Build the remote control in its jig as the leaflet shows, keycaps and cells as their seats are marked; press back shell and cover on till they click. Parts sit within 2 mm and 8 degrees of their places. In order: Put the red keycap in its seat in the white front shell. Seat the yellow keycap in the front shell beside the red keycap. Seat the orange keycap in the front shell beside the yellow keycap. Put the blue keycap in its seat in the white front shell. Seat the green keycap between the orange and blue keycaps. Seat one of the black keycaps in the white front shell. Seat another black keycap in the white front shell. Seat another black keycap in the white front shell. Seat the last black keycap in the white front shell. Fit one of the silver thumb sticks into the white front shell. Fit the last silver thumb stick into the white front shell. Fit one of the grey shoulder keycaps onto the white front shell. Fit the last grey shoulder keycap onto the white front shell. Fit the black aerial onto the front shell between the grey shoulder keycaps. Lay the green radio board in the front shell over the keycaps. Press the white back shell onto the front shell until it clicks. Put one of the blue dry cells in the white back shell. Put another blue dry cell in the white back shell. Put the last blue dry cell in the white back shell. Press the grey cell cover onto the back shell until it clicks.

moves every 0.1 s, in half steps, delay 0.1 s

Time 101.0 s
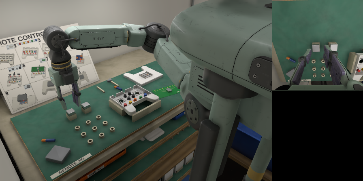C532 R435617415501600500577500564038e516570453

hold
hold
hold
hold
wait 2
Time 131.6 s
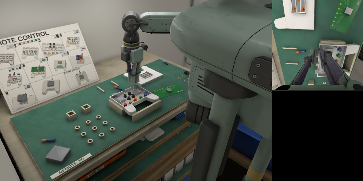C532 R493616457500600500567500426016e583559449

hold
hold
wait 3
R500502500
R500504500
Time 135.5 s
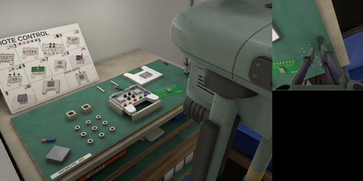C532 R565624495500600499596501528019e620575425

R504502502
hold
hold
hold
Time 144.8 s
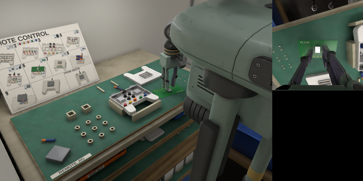C532 R534625460500600500410500456030e618575427

R500520500
R500518500
R500514500
R500510500500500500481
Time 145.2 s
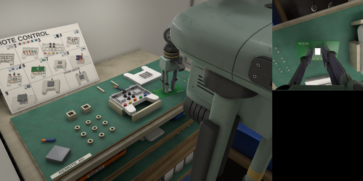C532 R534629460500600500410500457030e618576428

hold
hold
hold
hold
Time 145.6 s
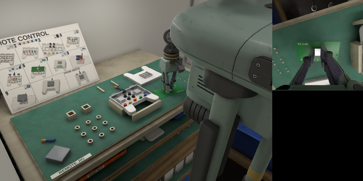C532 R534630460500600500410500457018e618577428

hold
R500498500502500501493
R496486498502506501500
R491472496500516500500
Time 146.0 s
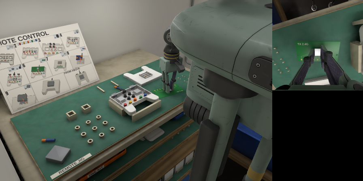C532 R534629460500600500409500458017e618577428

R480458490498538499500
R468450484500560500500
R459454480500576500500
R458468477500584500500
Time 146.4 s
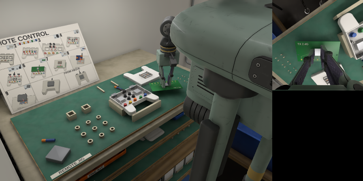C532 R529620458500600501401500489017e615569429

R453480477500590500500e468460516
R453490477499588502500e469482523
R456496476499586502500e468498529
R454496476500590500500e468504534
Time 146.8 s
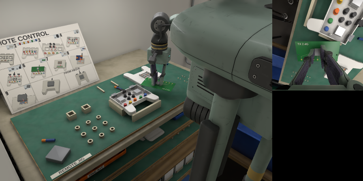C532 R520616453500600500414500551017e608561432

R455498478500588500500e465500532
R455498478499588502500e465506532
R455500478499588502500e463504531
R453500477500590500500e459498529
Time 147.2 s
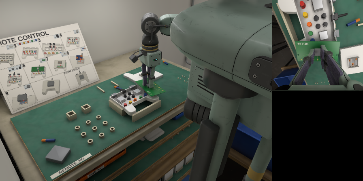C532 R510616448500600500462500592017e601561439

R453500477500588500500e455490525
R455500478502586501500e457494524
R455500478502588501500e457504528
R457500479499586502500e457502524
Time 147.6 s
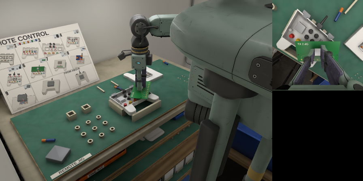C532 R500616443500600500526500597017e591560445

R462500482499572502500e461506521
R468500483500560500500e467504517
R477502487500544500500
R486502493500530500500
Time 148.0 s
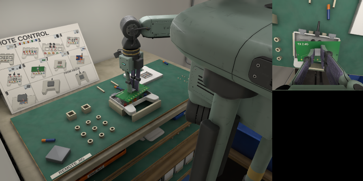C532 R493616439500600500569500572017e583560449

R493500497499514502500
hold
hold
hold
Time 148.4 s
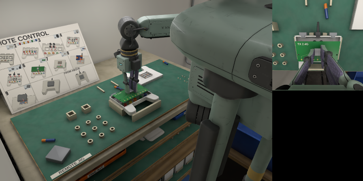C532 R491616439500600499576501566017e581559449

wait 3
R502506501503502499500
R503512499
R503512499
R500508500
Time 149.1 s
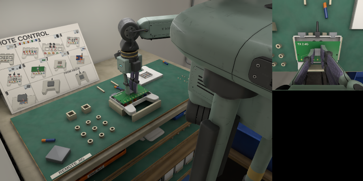C532 R492618438500600501576499565017e581559449

R500508500499500502500
R500508500
R500506500
hold
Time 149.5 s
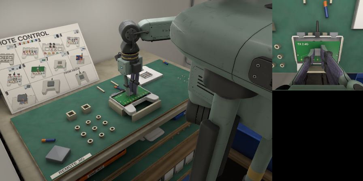C532 R492619439499600500576500565017e582560450

R500502500
hold
R500500500
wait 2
R500500500500500500511
hold
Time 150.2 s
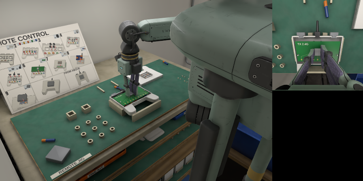C532 R492620438499600500576500565017e582560450

hold
hold
hold
hold
R500492500
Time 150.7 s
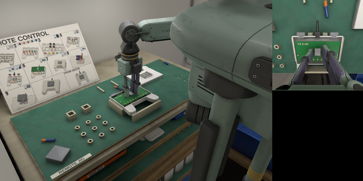C532 R492620438499600500576500565029e582560450

R500476500e499502502
R507470521500516500529e504506500
R518478555500544500500e520498490
R528490585500570500500e529498485
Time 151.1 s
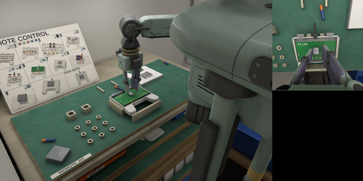C532 R493615442499600501581500558031e582560450

R535502601500584500500e525520494
R536512609500590500500e521520497
R536518610500592500500e517504493
R536518609501590498500e508492493
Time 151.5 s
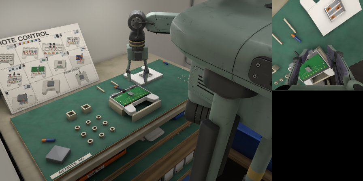C532 R500616463500600500600500500058e588563448

R537518607501588498500e502494496
R534516601503582499500
R529514587503572499500
R520512565502554501500
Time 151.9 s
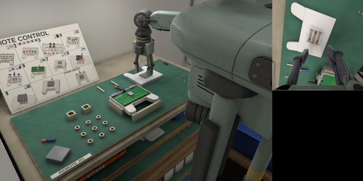C532 R507620485500600499581499442058e589562447

R513512542502536501500
R508508524503522499500
R502504510
hold
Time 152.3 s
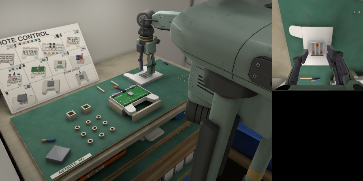C532 R510622493500600500565500424058e588562448

hold
hold
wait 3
R500506500
R500514500
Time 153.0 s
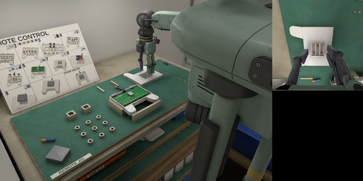C532 R509622493500600500565500424058e587562448

R500522500
R500522500
R500514500
R500508500500498500481
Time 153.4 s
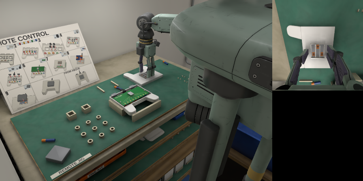C532 R509626493500600500565500424058e588563448

hold
hold
hold
hold
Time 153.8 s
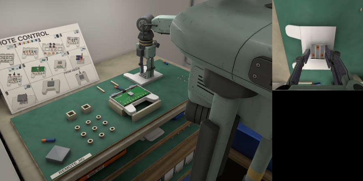C532 R509627493500600500566500424046e588564449

hold
R500498500500500500492
R499486497500496500500
R497474492500486500500
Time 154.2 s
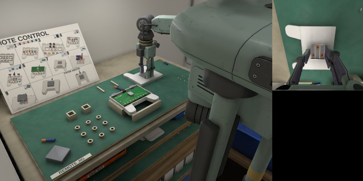C532 R509627493500600500566500424045e588564449

R493466477500464500504
R489466463500442500500
R484464455500426500500
R482464449498416499500
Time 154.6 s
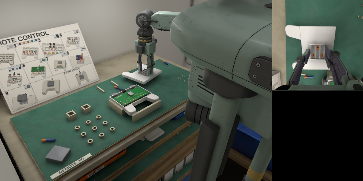C532 R508620489500600501582500443045e588562447

R483468447498414499500
R483472447497414501500e502516505
R483478447497412501500
R482486449500414500500
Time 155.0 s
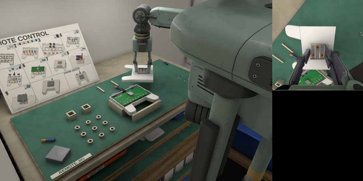C532 R504613478500600500600500502045e589563447

R481494447500412500500
R481496447500412500500
R481498447498414499500
R483500447498414499500e489508508
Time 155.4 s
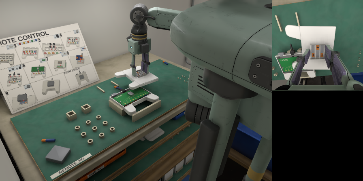C532 R501611466500600501579500562045e588567449

R483500447498414499500e490492502
R482500449500414500500e488500506
R481500447500414500500e482516514
R482500449498416499500e486496506
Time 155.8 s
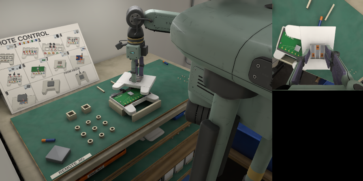C532 R497611455500600501526499597045e586567451

R484500450498416499500e485490504
R484500450498416499500e480504510
R485502457497428501500
R488504465497442501500e486502506
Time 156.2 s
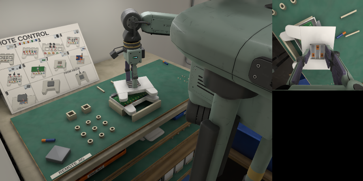C532 R494611444500600501464500593045e582567453

R492506476500460500500e495482497
R496508485500474500500e497486496
R499506493e498498499
hold
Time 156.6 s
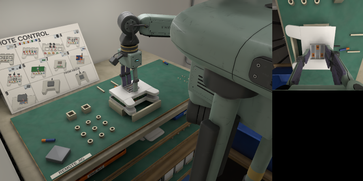C532 R492612438500600500436500577045e579566453

R500500500500500500500
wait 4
R500506500
R501512498
R501512498
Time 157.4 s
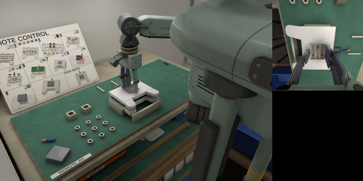C532 R492614438500600500435500576045e580567453

R500510500
R499510502
R500510500
hold
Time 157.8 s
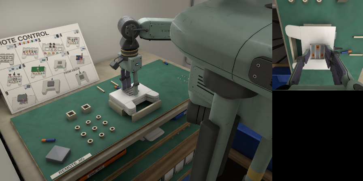C532 R492616438500600500435500576045e580568454

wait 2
R500512500
R500518500
R500522500
R500526500498498499500
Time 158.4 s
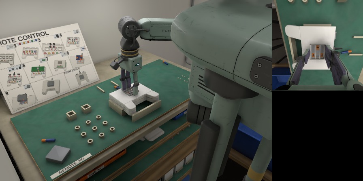C532 R492616438500600500435499576046e580568454

hold
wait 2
R500514500
R500504500
R500498500
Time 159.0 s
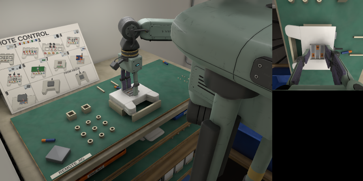C532 R492616438500600500435500576045e580569454

R500494500
hold
R498494499
hold
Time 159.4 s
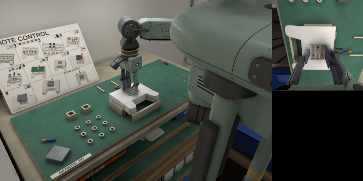C532 R492616438500600500434500575045e580568453

hold
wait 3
R500502500
R500504500
hold
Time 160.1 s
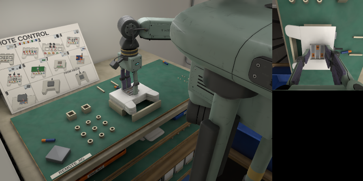C532 R492616438500600500435500576045e580568453

R498502499500500500510
R498502499500500500508
R500500500
hold
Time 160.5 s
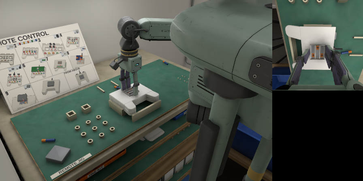C532 R491616438500600500435500576051e580568454

R500498500
R500486500
R495472496500502500469
R471472477500508500500
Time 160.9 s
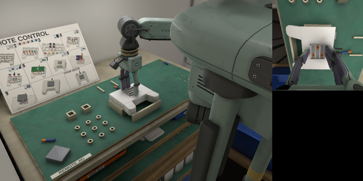C532 R492615438500600500435500576054e580568453

R443480457500514500500
R426494442500520500500
R419506437500522500500
R416514435500524500500e390496516
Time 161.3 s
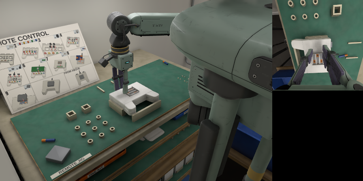C532 R481611430500600500442500581026e568561455

R416518435500524500500e387508512
R416520435499522502500e393502502
R418520436501522503500e390514498
R416520435501524503500e388516493
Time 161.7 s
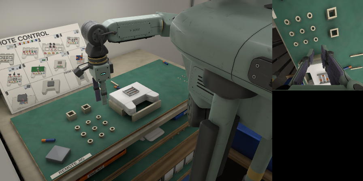C532 R464614416501600500457501590022e544559456

R416522435499522502500e394504480
R416520435499522502500e399494469
R418518436501522503500e404496465
R417518438501522503500e402516464
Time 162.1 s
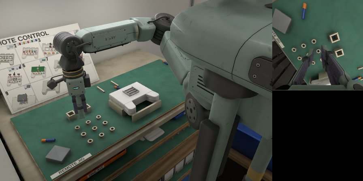C532 R446619402501600500473500596022e521561452

R419520439499522502500e402536464
R427520445499520502500e418528463
R438516453499518502500
R457512468501512503500
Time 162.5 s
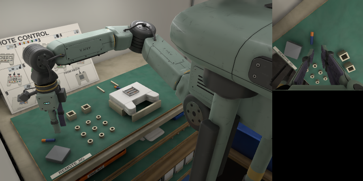C532 R429623388501600500488500599022e500565443

R474510481501506503500
R486508491499504502500
hold
hold
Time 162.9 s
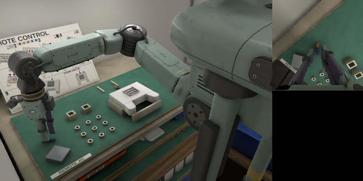C532 R423625383500600500495500600022e494566439

hold
hold
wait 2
R499506502
R499514502
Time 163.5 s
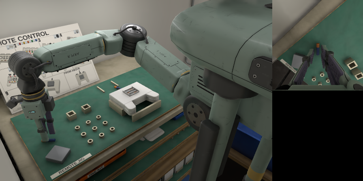C532 R423625383500600500495500600022e494566439

R499520502
R498520499
R500516500
R500510500
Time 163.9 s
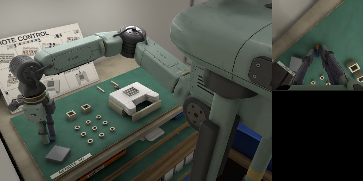C532 R422628384500600500495500600022e494568439

R500504500500502500500
hold
R500500500
R500500500500500500486
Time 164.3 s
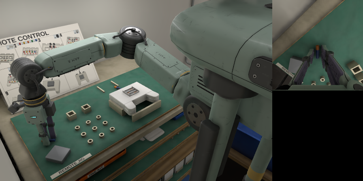C532 R422630384500600500496500600022e494568439

hold
hold
hold
hold
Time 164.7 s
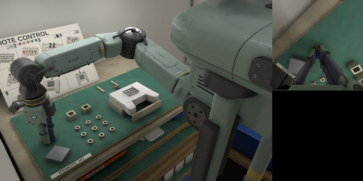C532 R422630384500600500496500600010e494568439

hold
R500498500500500500497
R503486504500498500500
R509472509500496500500
R534470525500492500500
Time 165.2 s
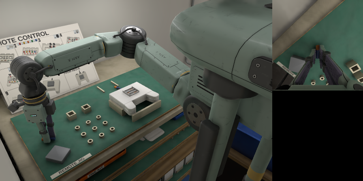C532 R423628384500600500495500600010e494568439

R561472545500484500500
R576476559500480500500
R581476561500478500500
R584478565501476498500
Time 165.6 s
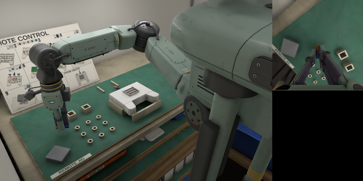C532 R435622394499600500483500599010e506565447

R582478564501478498500
R584478565499478497500e598512536
R584476565499476497500e597516529
R586476566501476498500e598518523
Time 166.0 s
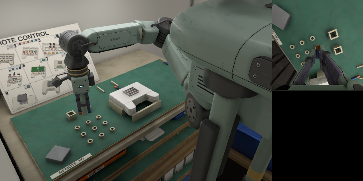C532 R453617408499600500467500594010e526565455

R582478564501478498500e599516516
R581478563499478497500e600510508
R584480565499476497500e609490495
R584482565501476498500e605494489
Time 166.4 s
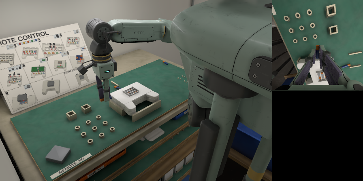C532 R471612421499600499452500588010e549569459

R584486565501478498500e609494481
R572496557499480497500e591492477
R560502547501484498500e574500480
R543510532501488498500
